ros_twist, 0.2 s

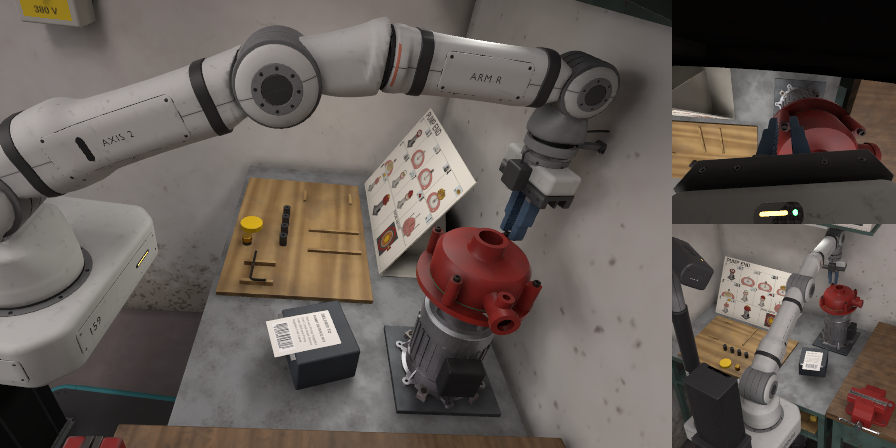R 789 109 290, 0 0 -100, 25 -97 0, 16. Base. Camera 507 -429 637, 1 82 -58, 99 7 11

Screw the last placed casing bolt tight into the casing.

twist: {linear: {x: 0.002, y: 0.001, z: 0.001}, angular: {x: 0.00, y: 0.00, z: -0.16}}
gripper: {position: 0.023}
cmd_vel: {linear: {x: 0.000, y: 0.000}, angular: {z: 0.00}}
